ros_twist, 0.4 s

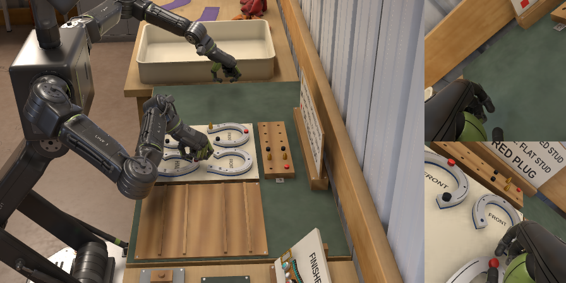R 427 -84 17, 1 -1 -100, 99 -14 1, 10, tips 18 29 106, 18 63 108, 7 44 64, -10 43 56, -22 42 51. L 537 380 43, 0 -2 -100, -100 1 0, 13, tips 17 -27 106, 17 -67 108, 6 -43 74, -10 -40 66, -21 -39 59. Base. Camera 483 -1626 1076, 0 84 -54, 100 -2 -4

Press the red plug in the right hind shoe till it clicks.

right_twist: {linear: {x: -0.001, y: 0.000, z: 0.013}, angular: {x: 0.00, y: 0.00, z: 0.00}}
right_gripper: {position: 0.009}
right_thumb: {thumb_x: 0.000, thumb_y: 0.000, thumb_z: 0.000}
right_index: {index_x: 0.000, index_y: 0.000, index_z: 0.000}
right_middle: {middle_x: 0.000, middle_y: 0.001, middle_z: 0.013}
right_ring: {ring_x: 0.000, ring_y: -0.005, ring_z: 0.019}
right_little: {little_x: 0.003, little_y: -0.006, little_z: 0.017}
left_twist: {linear: {x: 0.000, y: 0.000, z: 0.000}, angular: {x: 0.00, y: 0.00, z: 0.00}}
left_gripper: {position: 0.013}
left_thumb: {thumb_x: 0.000, thumb_y: 0.000, thumb_z: 0.000}
left_index: {index_x: 0.000, index_y: 0.000, index_z: 0.000}
left_middle: {middle_x: 0.000, middle_y: 0.000, middle_z: 0.000}
left_ring: {ring_x: 0.000, ring_y: 0.000, ring_z: 0.000}
left_little: {little_x: 0.000, little_y: 0.000, little_z: 0.000}
cmd_vel: {linear: {x: 0.000, y: 0.000}, angular: {z: 0.000}}
